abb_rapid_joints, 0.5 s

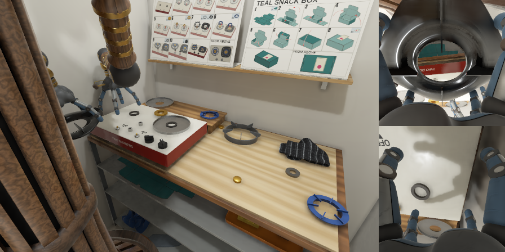R joints -19 27 -20 72 5 -104 18, 615 65 943, -6 -12 -99, 94 32 -10, 195, tips 0 -110 179, 110 0 179, 0 109 179, -110 0 179. L joints -3 -36 -13 138 -4 -94 -68, 296 127 982, 14 -10 -98, -17 98 -13, 195, tips 0 126 167, 127 0 167, 0 -127 167, -127 0 167. Torso joints 616. Base. Camera -374 -473 1362, 88 11 -47, 12 -99 -1
T_ROB_R: MoveAbsJ [-18.7,26.7,-20.0,72.3,5.5,-104.4,18.3], vmax, fine, tool0;
T_ROB_R: g_MoveTo 195.4;
T_ROB_R: Set_thumb [0.0,-110.0,179.1];
T_ROB_R: Set_index [109.7,0.0,178.9];
T_ROB_R: Set_middle [-0.1,109.2,178.9];
T_ROB_R: Set_ring [-109.6,0.3,178.6];
T_ROB_L: MoveAbsJ [-2.8,-35.7,-12.8,138.3,-3.6,-93.8,-67.6], vmax, fine, tool0;
T_ROB_L: g_MoveTo 195.4;
T_ROB_L: Set_thumb [0.0,126.4,167.2];
T_ROB_L: Set_index [126.5,0.2,167.4];
T_ROB_L: Set_middle [-0.1,-126.8,167.5];
T_ROB_L: Set_ring [-126.9,0.2,167.5];
Set_torso [616.1];
Set_base [0.0,0.0,0.0];

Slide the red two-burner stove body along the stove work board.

T_ROB_R: MoveAbsJ [-18.9,26.7,-20.1,70.2,5.5,-102.3,18.4], vmax, fine, tool0;
T_ROB_R: Set_index [109.4,0.1,178.3];
T_ROB_R: Set_middle [-0.1,109.6,178.8];
T_ROB_R: Set_ring [-109.8,0.3,178.5];
T_ROB_L: MoveAbsJ [-2.8,-35.7,-12.8,138.4,-3.6,-94.0,-67.6], vmax, fine, tool0;
T_ROB_L: Set_thumb [-5.0,84.4,178.2];
T_ROB_L: Set_index [60.5,0.2,180.4];
T_ROB_L: Set_middle [0.2,-60.8,179.5];
T_ROB_L: Set_ring [-63.9,-0.8,180.5];
Set_base [0.1,-0.1,0.0];
